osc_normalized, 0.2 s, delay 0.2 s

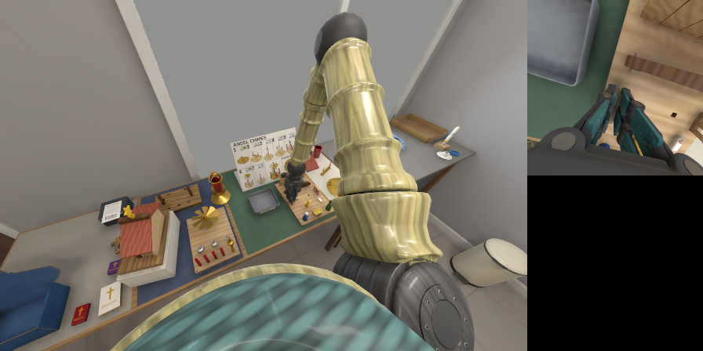R 559 -472 37, 0 0 -100, -9 -100 0, 7. Base. Camera 120 -42 825, 60 -35 -72, -50 -86 0

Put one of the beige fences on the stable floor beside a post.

[0.003, -0.003, 0.043, 0.000, 0.000, 0.000, 1.00, 0.000, 0.000, 0.000]
